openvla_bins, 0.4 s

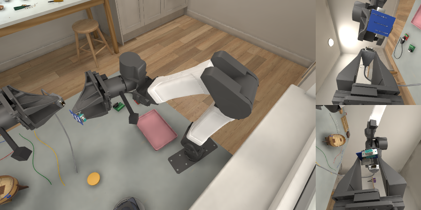R -206 25 454, -83 38 -40, 15 -54 -83, 44. L -266 -4 455, 69 -56 46, -9 56 82, 30. Camera 639, 0 -62 -78

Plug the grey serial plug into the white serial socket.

128 128 128 128 128 128 115 128 129 122 143 133 128 68
